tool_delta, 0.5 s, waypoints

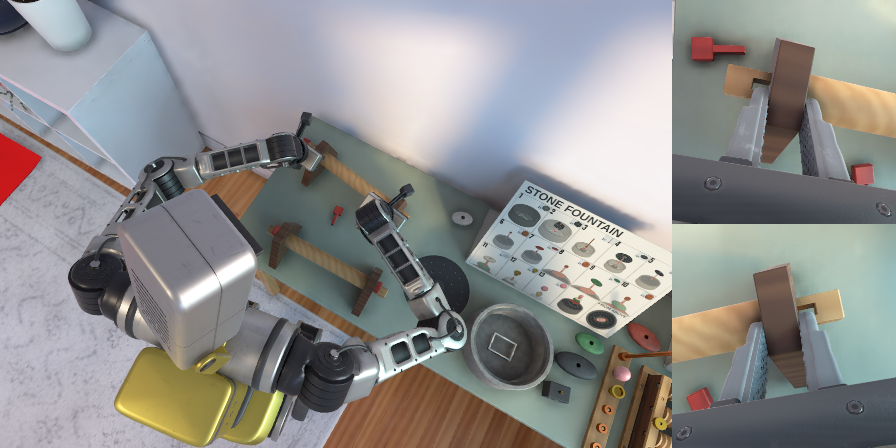R 178 1020 417, 35 84 42, 77 -1 -64, 24. L -27 1021 584, 36 84 41, 77 -2 -63, 24. Base. Camera 1141, 3 94 35, 100 -3 0

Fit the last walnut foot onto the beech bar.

R494499508501500500490 L493503510499500501477 B500500500
